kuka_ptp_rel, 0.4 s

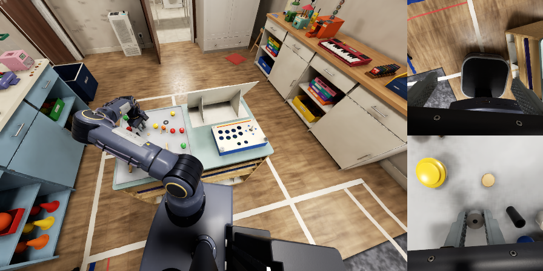R joints 10 69 -73 72 60 62 117, 444 -560 24, 1 0 -100, 22 97 0, 25. L joints -23 16 2 87 -19 86 28, 426 131 376, 0 0 -100, 0 -100 0, 110. Torso joints 474. Base. Head -83 57. Camera -18 -71 755, 6 -55 -83, -99 -12 0

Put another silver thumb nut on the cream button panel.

R: PTP_REL {A1 -5.90, A2 -5.65, A3 -1.67, A4 12.90, A5 -1.28, A6 -3.23, A7 -13.94}
R: GRIP(0.0)
